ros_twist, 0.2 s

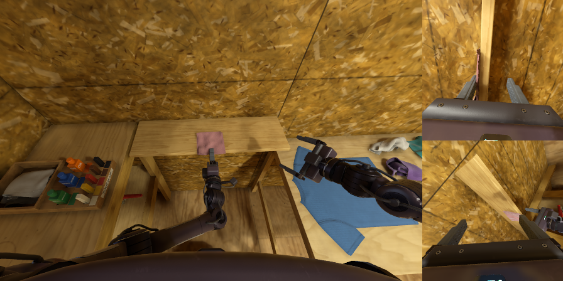R 468 -297 1133, 76 43 -50, -65 51 -56, 110. L 560 -5 973, 100 5 -5, -5 0 -100, 60. Base. Head 0 52. Camera 129 -3 1633, 62 0 -78, 0 -100 0

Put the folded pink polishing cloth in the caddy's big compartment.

right_twist: {linear: {x: 0.000, y: 0.000, z: 0.000}, angular: {x: 0.00, y: 0.00, z: 0.00}}
right_gripper: {position: 0.110}
left_twist: {linear: {x: -0.023, y: 0.000, z: -0.001}, angular: {x: 0.00, y: 0.00, z: 0.00}}
left_gripper: {position: 0.060}
cmd_vel: {linear: {x: 0.000, y: 0.000}, angular: {z: 0.00}}
head: {pan: 0.00, tilt: 0.00}
